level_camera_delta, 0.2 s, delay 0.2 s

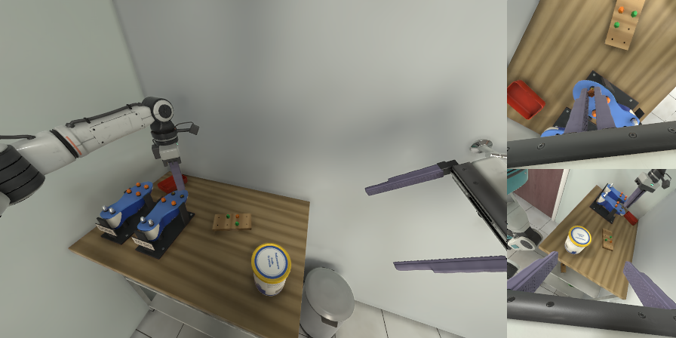R 250 265 214, -74 62 26, 3 -36 93, 128. L -257 383 475, 0 100 0, 43 0 -90, 12. Base. Camera 536, 0 55 83, 100 0 0

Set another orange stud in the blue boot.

R500500500 L459499510501470500496 B500500500
